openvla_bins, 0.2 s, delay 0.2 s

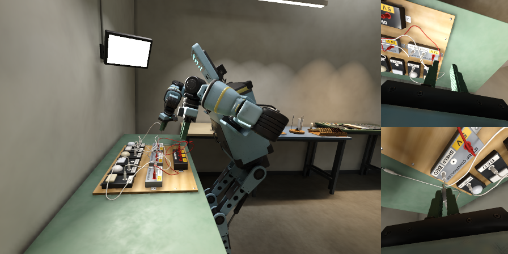R -197 13 1303, -39 83 40, -55 14 -82, 10. L -30 36 777, -25 95 17, 15 21 -96, 27. Base. Camera 443, 5 -98 -21

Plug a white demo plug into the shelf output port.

123 149 124 136 114 140 0 128 128 128 128 128 128 62 128 128 128
